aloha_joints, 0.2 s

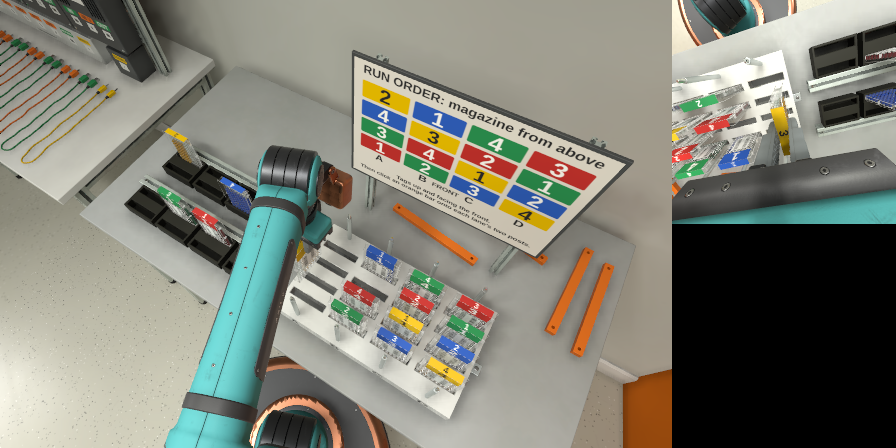R joints -26 -23 114 1 89 24, 380 157 193, -1 1 -100, -3 100 1, 13. Base. Camera 154 -116 905, 37 31 -88, 59 -81 -3
[-0.448, -0.404, 1.997, 0.014, 1.557, 0.419, 0.12, 0.000, 0.000, 0.000]

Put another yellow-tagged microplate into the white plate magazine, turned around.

[-0.350, -0.410, 2.006, 0.004, 1.548, 0.801, 0.00, 0.000, 0.000, 0.000]
